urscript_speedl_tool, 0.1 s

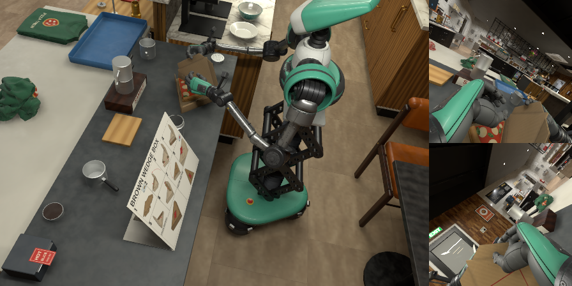R 10 1033 1379, 9 -11 -99, -98 -19 -7, 6, tips 17 33 123, 16 64 125, 6 45 64, -10 42 57, -22 41 52. L 15 1042 1266, -17 28 94, 98 18 12, 12, tips 15 -33 124, 21 -60 126, 4 -61 125, -12 -62 122, -27 -63 109. Base. Camera 2096, 8 77 63, 99 -10 0

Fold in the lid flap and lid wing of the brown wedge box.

speedl(in_tool([0.005, -0.001, 0.002, 0.00, 0.00, 0.00]), a=5) # right
rq_move(234) # right
set_thumb([0.000, 0.000, 0.000]) # right
set_index([0.000, 0.000, 0.000]) # right
set_middle([0.000, 0.000, 0.000]) # right
set_ring([0.000, 0.000, 0.000]) # right
set_little([0.000, 0.000, 0.000]) # right
speedl(in_tool([-0.008, -0.001, -0.004, -0.04, -0.10, 0.10]), a=5) # left
rq_move(219) # left
set_thumb([0.002, 0.017, -0.005]) # left
set_index([0.003, -0.030, 0.002]) # left
set_middle([0.000, -0.020, 0.000]) # left
set_ring([0.000, -0.020, 0.000]) # left
set_little([-0.003, -0.022, 0.000]) # left
set_base([0.000, 0.000, 0.00])
